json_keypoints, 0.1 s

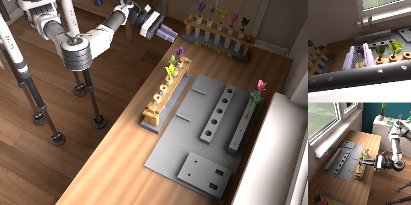R 606 375 1046, 87 42 -24, 43 -90 0, 20. Base. Camera 1315 -268 1880, -47 37 -80, 60 80 1
{"arm": {"points": [501.2, 324.1, 1074.9, 597.5, 392.5, 1046.0, 614.7, 356.9, 1046.1]}, "base": [0.0, 0.0, 0.000]}

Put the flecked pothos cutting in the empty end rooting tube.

{"arm": {"points": [501.0, 324.7, 1074.9, 597.4, 393.0, 1045.9, 614.6, 357.4, 1046.0]}, "base": [-15.0, 34.7, 0.000]}
